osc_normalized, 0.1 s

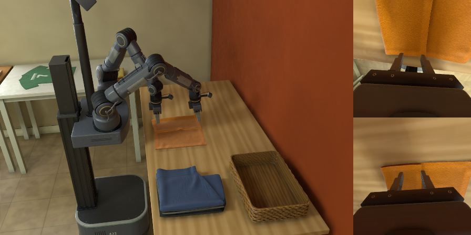R 591 -36 81, 14 12 -98, 0 -99 -12, 47. L 345 -24 83, 1 11 -99, 0 -99 -11, 46. Base. Camera 256 -1776 1111, 10 86 -50, 99 -13 -3

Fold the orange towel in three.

[-0.010, -0.072, 0.012, -0.001, 0.008, -0.001, 0.15, 0.024, 0.054, 0.017, -0.021, -0.010, 0.000, 0.16, 0.000, 0.000, 0.000]
